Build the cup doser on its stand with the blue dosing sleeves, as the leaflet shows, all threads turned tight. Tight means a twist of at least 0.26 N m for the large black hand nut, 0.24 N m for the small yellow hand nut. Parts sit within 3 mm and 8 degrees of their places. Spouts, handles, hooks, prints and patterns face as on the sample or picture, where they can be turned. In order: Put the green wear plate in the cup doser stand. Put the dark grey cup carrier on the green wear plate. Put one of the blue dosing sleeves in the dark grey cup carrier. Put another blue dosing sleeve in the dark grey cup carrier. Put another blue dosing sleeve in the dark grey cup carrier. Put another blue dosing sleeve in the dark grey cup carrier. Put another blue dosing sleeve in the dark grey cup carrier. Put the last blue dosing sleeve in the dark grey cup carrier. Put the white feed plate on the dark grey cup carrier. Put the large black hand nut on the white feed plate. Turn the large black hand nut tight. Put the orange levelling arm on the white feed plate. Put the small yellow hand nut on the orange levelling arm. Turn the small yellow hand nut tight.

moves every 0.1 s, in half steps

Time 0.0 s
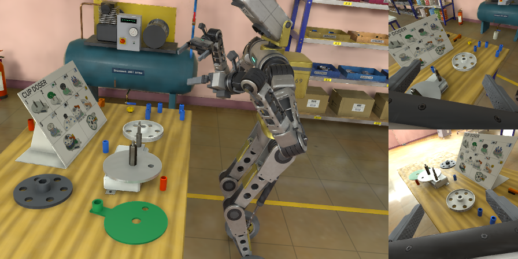C526 R504611674444534424418495558110e560657735 L516601544435537567576535554110e595636521

hold
hold
L496500499500498500500
L490502498497496501500
L484502498496494500500
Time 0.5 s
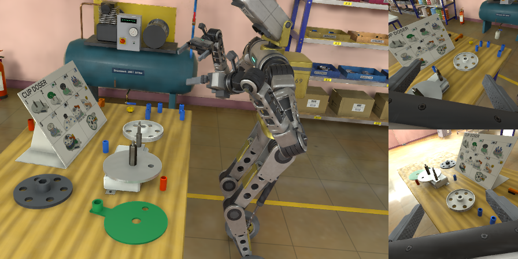C526 R504611674444534424418495558110e560657735 L514601544434537565575536555110e595636521

L477502498496492500500e490498498
L469502497495488502500e485500500
L464502494492486503500e485500500
L460500493490484505500e486498499
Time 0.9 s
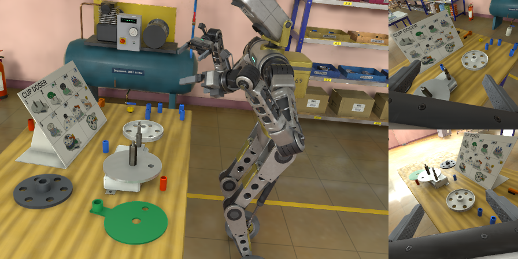C526 R504611674444534424418495558110e560657735 L508601543428539557569540560110e593635521

L454500491489482506500e484496496
L451496489487480510500e484496498
L447492488485478511500e482494497
L447486488482478514500e477492498
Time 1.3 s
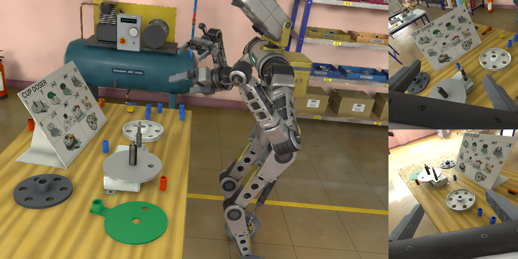C526 R504611674444534424418495558110e560657735 L497600540418539541557551564110e589634520

L445480487481476516500e477492498
L445472487479476520500e475490497
L448464490477476525500e480490496
L449456493476478529500e478488496
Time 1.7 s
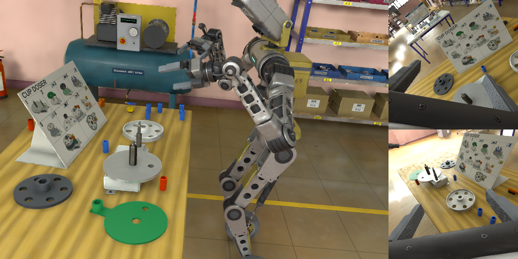C526 R504611674444534424418495558110e560657735 L485594538407530520536569563110e584632519

L453444499472480532500e475486497
L460434504470482538500e475486499
L467420513466484543500
L475402520458488552500
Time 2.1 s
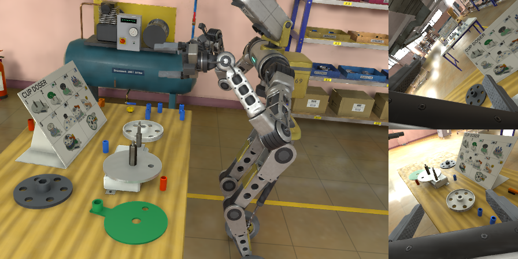C526 R504611674444534424418495558110e560657735 L477578539400505504506588546110e579628519

L485380526445492564500e474486501
L501368535432494570500e476488501
L518366548424494573500e476488501
L535376565420492574500e475490503
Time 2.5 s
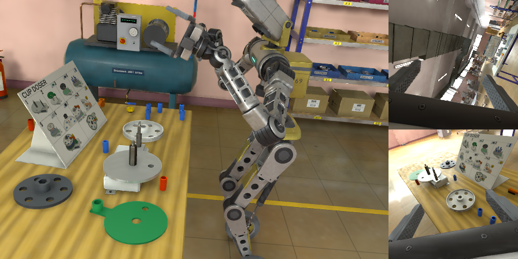C526 R504611674444534424418495558110e560657735 L478551548410458510458591498110e574625519

L548394581417490575500e478488502
L560414599414490576500
L567440614411490575500
L572466625411490575500
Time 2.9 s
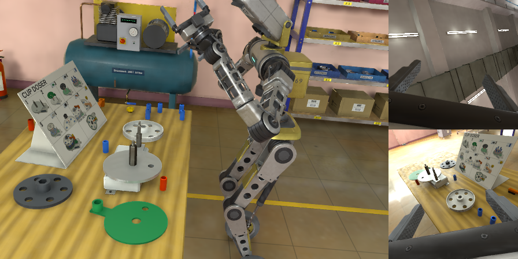C526 R504611674444534424418495558110e560657735 L491535571439432541423537449110e569622519

L571496626410492576500
L567528625408492576500e480482503
L559560619407492573500e480482503
L550586610408496571500e482480502
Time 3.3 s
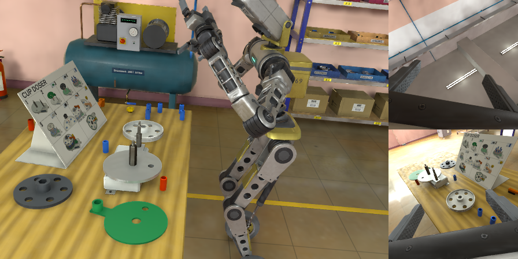C526 R504611674444534424418495558110e560657735 L504543597470450581428456446110e564618519

L537606592407498567500e482476502
L526622570408500565500
L513636548408504559500
L500640522410506555500
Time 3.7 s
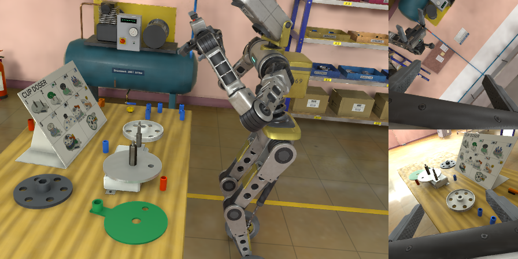C526 R504611674444534424418495558110e560657735 L509569611483503598461408496110e561613520

L491638496412508549500
L484632474412508543500
L479620455415508537500
L472602440418506534500
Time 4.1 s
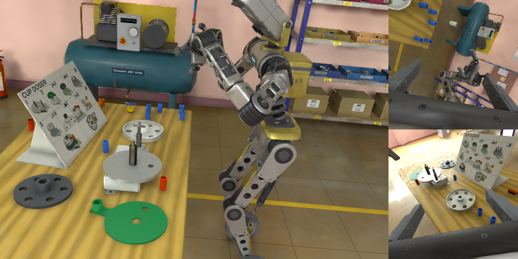C526 R504611674444534424418495558110e560657735 L505596604479556580491417555110e559609520

L462574433425504533500
L455540439437500535500
L451514449448496535500
L452498453455496534500
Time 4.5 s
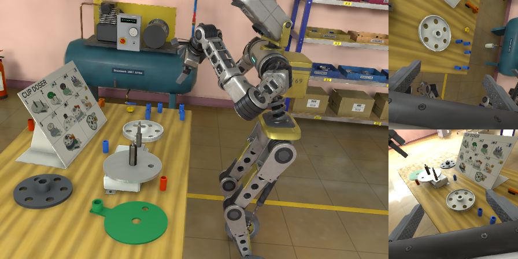C526 R504611674444534424418495558110e560657735 L495604591462578549507450586110e555604521

L455488455458494531500
L461484457461494528500
L467480459465494525500
L470478460469494520500
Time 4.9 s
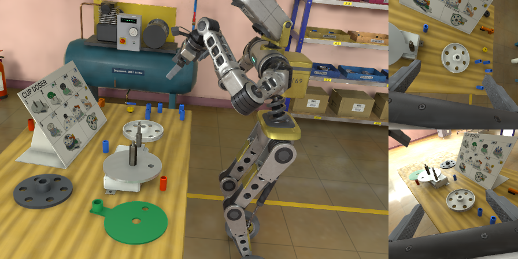C526 R504611674444534424418495558110e560657735 L487600582445580525511477597110e552601523

L474476466474492518500
L480478473476494517500
L485480477480494514500
L488482480483494511500
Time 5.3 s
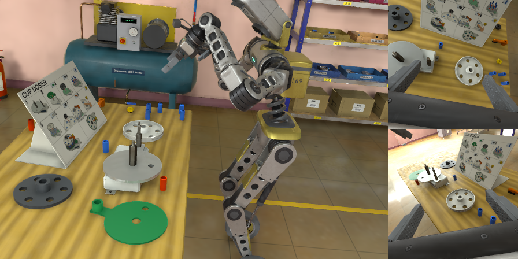C526 R504611674444534424418495558110e560657735 L483595576436576509508495600110e551598524

L491486484488496508500
L494490489493498506500
hold
L499498497498500499500
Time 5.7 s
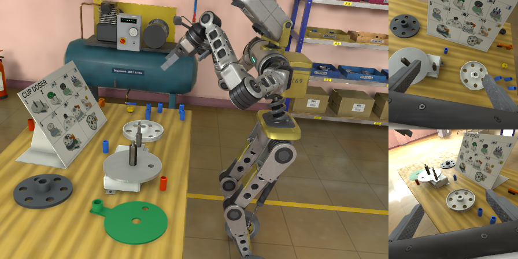C526 R504611674444534424418495558110e560657735 L482594574433574505506500600110e550597524

L500500500
L500500500500500500500
hold
R497502503501502498460 L500500500
R489504511503508497460
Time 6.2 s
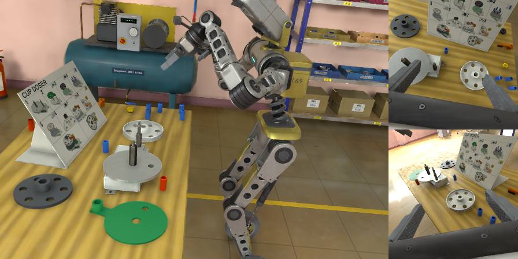C526 R503611675444534424419496558095e560657735 L482593574433574504506500600110e550597524

R481508521507516494465
R470512533510524491500
R462516543511530487500
R460514547512532485500
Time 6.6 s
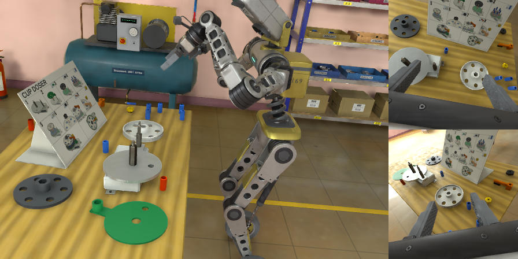C526 R497613681435542436429496570060e559653739 L482593574433574504506500600110e550597524

R460512547511534483500
R460512547511534483500
R463514546509534482500
R465518546508534484500e478478506
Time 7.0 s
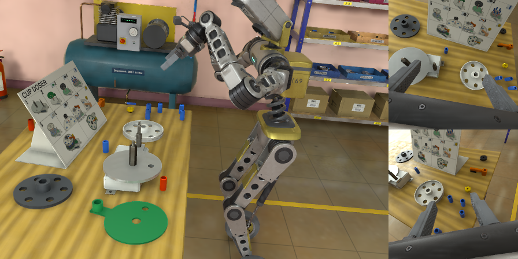C526 R489616691429555457448498585060e554647743 L482593574433574504506500600110e550597524

R465522544507534483500e482478508
R467528541505532481500e491468522
R470534538505532481500e496466526
R478540534505534483500e499470525
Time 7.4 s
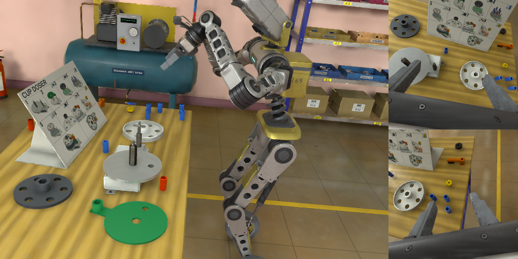C526 R482622700429567478470499595060e551641747 L482593574433574504506500600110e550597524

R483542526502532484500e498480516
R491538518501524486500e497488507
R496526511502516490500e499492504
R499512504e499496502
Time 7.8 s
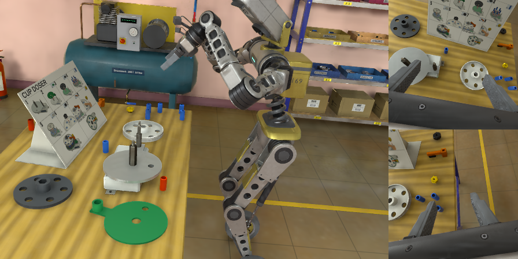C526 R479630704433574492488500599060e551638749 L482593574433574504506500600110e550597524

R500504500
hold
hold
B500500499
B501500494
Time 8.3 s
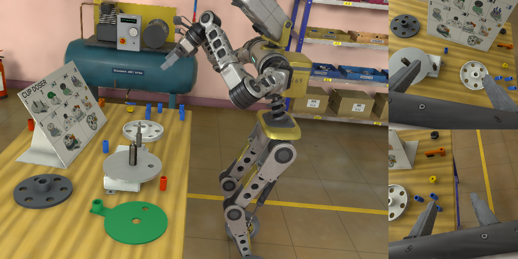C526 R479630704433574493489500599060e551637749 L482593574433574504507500600110e550597524

B502500485
B503500475
R501500503 L499500502 B504500465
R501500503500502500500 L499500502 B505500456
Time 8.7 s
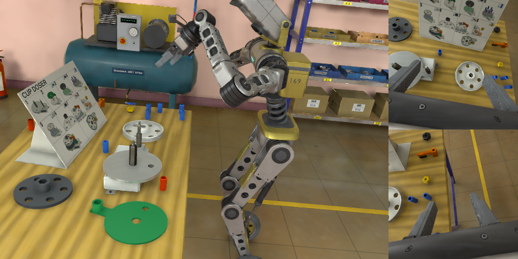C526 R483630712433574497495500600060e557637752 L477593583434574509513500599110e541597528

B506500448
L499500502 B507499441
L499500502 B508499434
R501500503 B509499428
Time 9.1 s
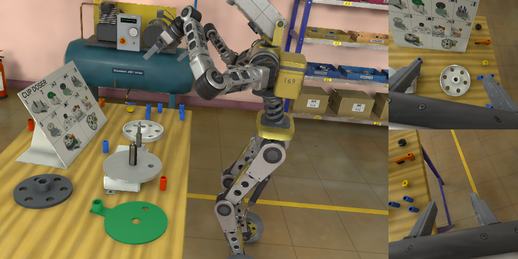C526 R494630732434574509513500599060e574637759 L465593606436574520530500595110e519597540

B510500424
B510500421
L501500503 B510499418
B510499417
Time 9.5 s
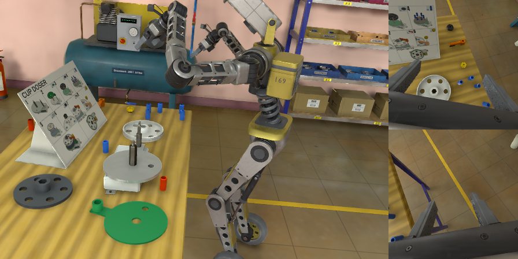C526 R514630755437574524536500593060e598637762 L456594639443574534551500586110e494597563

B510499417
B509499419
B509499422
B509500425
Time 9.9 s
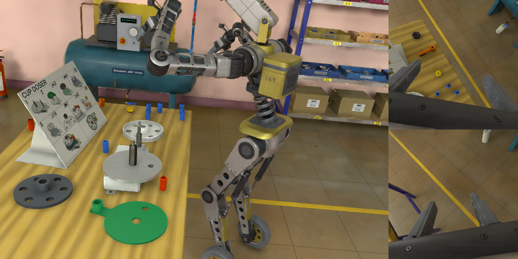C526 R539630774445574539557500582060e623637760 L456594675453574547570500571110e474596592

B509500430
L499500497 B508500436
B507499443
B506499450
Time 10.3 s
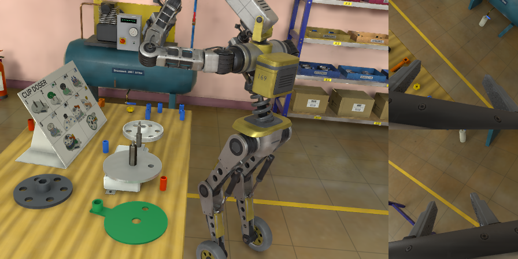C526 R563630784454574548572500569060e642637755 L462594702463574555583500556110e463596618

B505500458
R498500499 L498500499 B504500467
B503500477
R498500499 L499500497 B501500487
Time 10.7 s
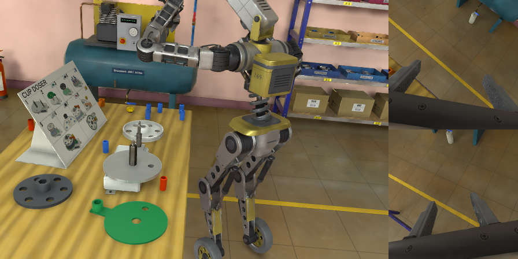C526 R575630787459574553579500562060e651637750 L467593717468574559588500547110e460597632

R497500501 B499500494
B492500491
B482500480
B470501466
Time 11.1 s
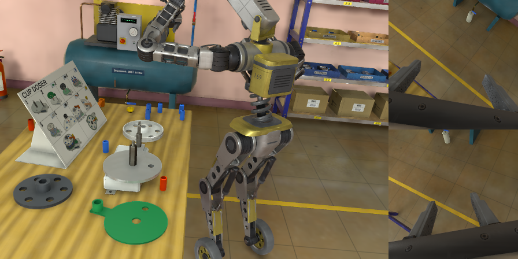C526 R581630785461574554581500559060e656637745 L470594718471575560590500544110e461597634

R506498496 B460502455
L503498499 B452502445
B445503436
R503500499 B439504429
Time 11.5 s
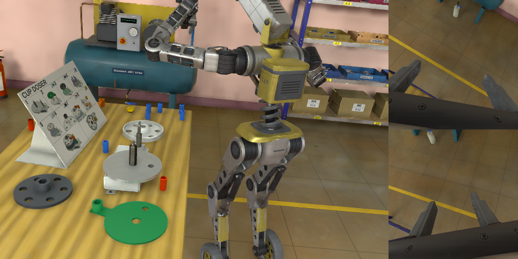C526 R612630767470574560589500545060e680637716 L492594718480574564596500529110e469597637

R503498499 B435505424
L501500498 B432505422
B432505422
L500500500 B434505423
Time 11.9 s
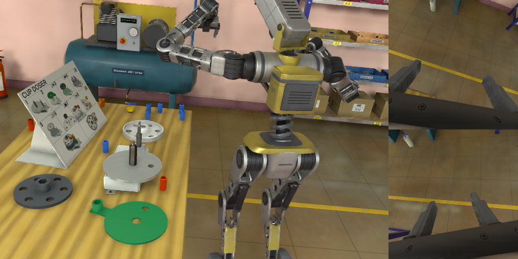C526 R651630732484574565597500524060e705637667 L523594712495574567600500507110e482597639

B438504427
B443504433
B449503441
B457502450
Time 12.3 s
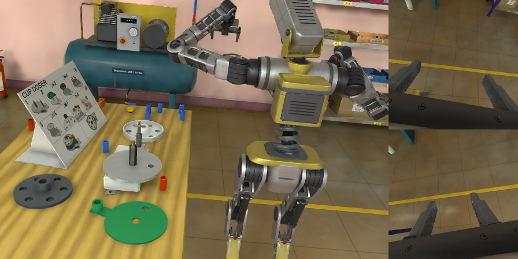C526 R678630695497574567600500504060e717637621 L548593702509574566599500487110e493597638

L497502501 B466501461
R499502504 L497502501 B477501473
B488500486
R496502505 L497502503 B494500498
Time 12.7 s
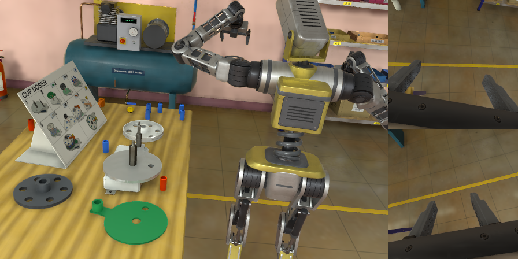C526 R687630678503574567600500495060e720637600 L558593695515574565598500478110e498597636

B491500511
B481500523
R497496497500498500500 L496498494 B469499535
B458498546
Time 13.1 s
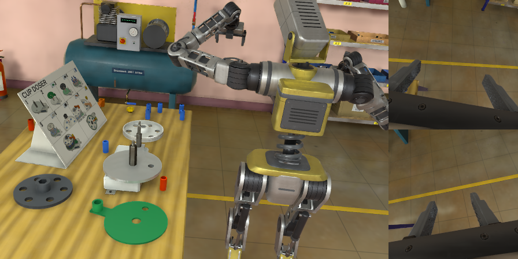C526 R679630676499574567600500502060e716637600 L549594685511574566599500484110e493597622

B449497555
L499498497 B442497563
R498498499 B437496569
L499498497 B434496574
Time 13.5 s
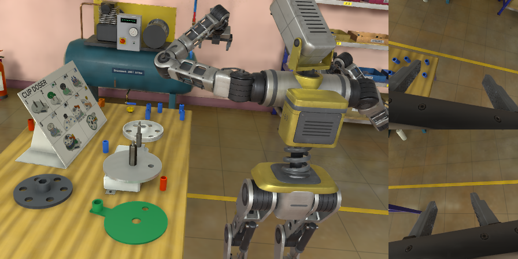C526 R656630664487574565598500520060e707637596 L527594649499574567600500502110e483597577

B432495576
B432495577
B433495575
B436496571
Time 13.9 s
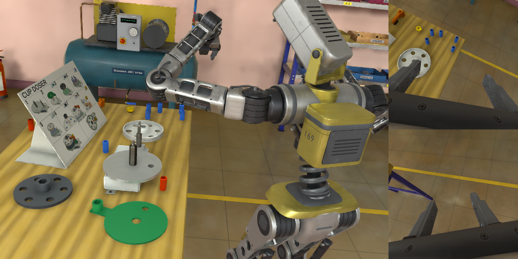C526 R632630643472574561591500541060e697637589 L510593600484574565597500525110e483597520

B441496566
B448497559
R502502501 B456498550
B465498539
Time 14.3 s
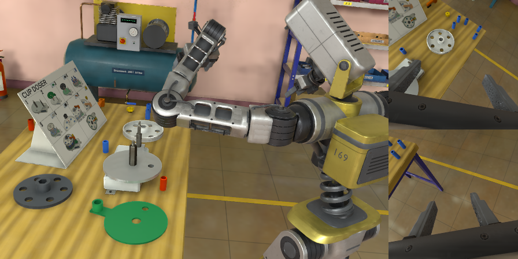C526 R618630624462574555582500557060e691637582 L505593559472574561591500541110e493597476

R501502503 B475499528
L500502504 B486500517
R501502503 L500502506 B497500508
B508500512
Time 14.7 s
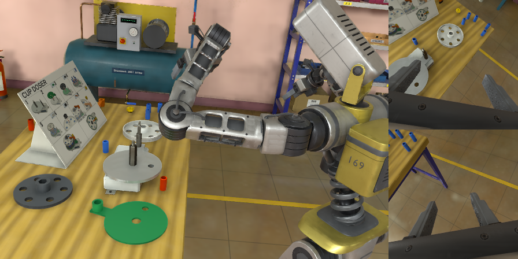C526 R614630617459574553579500562060e689637580 L505593546469574559588500547110e497597462

B520501526
B531501542
R493502502 L494504500 B540502555
B546503565
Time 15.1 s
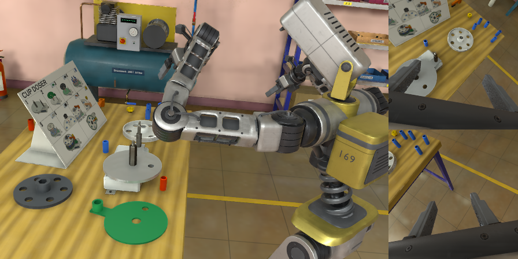C526 R592630625453574548571500570060e671637596 L491593543462574555583500556110e493597458

L499500497 B550504571
B551503572
B549503569
B545503563
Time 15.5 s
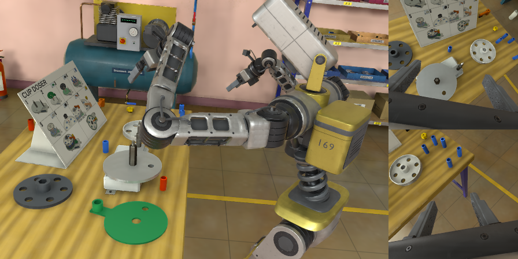C526 R548630631444574537555500583060e632637620 L467594530452574546569500572110e487597447

B538502553
L500500500 B529501541
B517501526
R504498500 L504498501 B507500510
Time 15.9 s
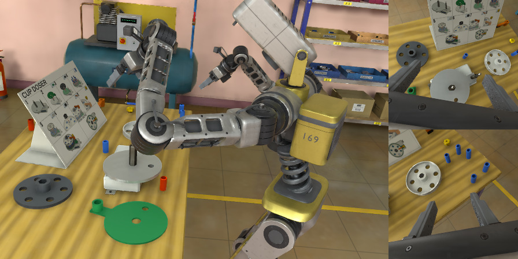C526 R521630631440575529544500590060e606637630 L454594520446574540559500580110e485597441

R506498500
L504498501
hold
hold
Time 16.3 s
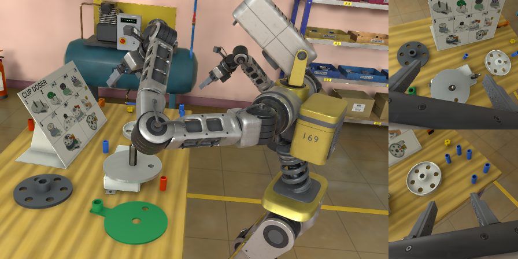C526 R522630631440574529544500590060e607637630 L455593520446574540559500581110e485597441

hold
R500500500
hold
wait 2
L498512495500498500460
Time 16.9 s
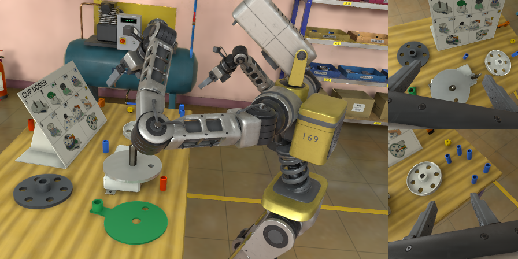C526 R522630631440574529544500590060e607637630 L455594520446574540559500581110e485597441

L494528487498494499460
L491552473497486497460
L489572463498480495487
L485590456498478495500
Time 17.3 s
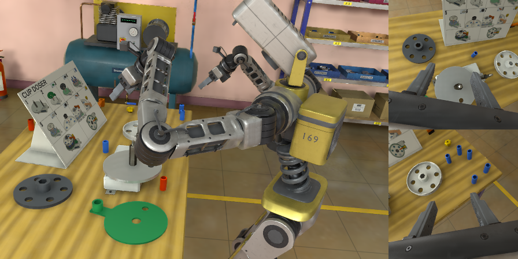C526 R522630631440574529544500590060e607637630 L453606514444576532550500587063e487600435

L483598450498476495500
L484600449498476495500
L484600449498476495500
L484600449496474494500
